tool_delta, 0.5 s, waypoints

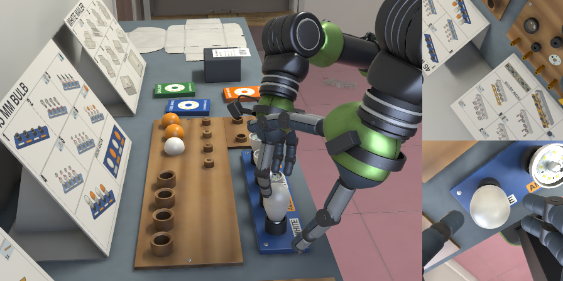R 96 471 767, 2 100 4, 44 -5 90, 54, tips 0 -36 146, 12 35 147, -12 35 147. L 77 333 533, -63 65 43, 25 69 -68, 126, tips 0 75 145, 12 -74 147, -12 -74 147. Base. Camera 581, -1 46 89, 100 2 0

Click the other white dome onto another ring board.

R680605517500500520502t500500500i500501500m500501500 L500500501 B500500500
